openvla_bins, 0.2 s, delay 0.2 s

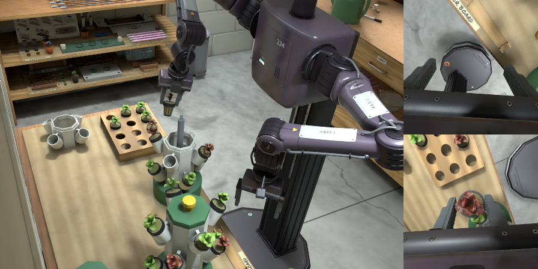R -113 -118 1526, -26 68 69, 96 11 25, 44. L 164 216 1285, -8 78 62, -94 -27 22, 110. Base. Camera 1138, 8 -78 -62

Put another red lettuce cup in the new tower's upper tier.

156 135 106 117 133 133 89 128 128 128 128 128 128 254 128 128 128
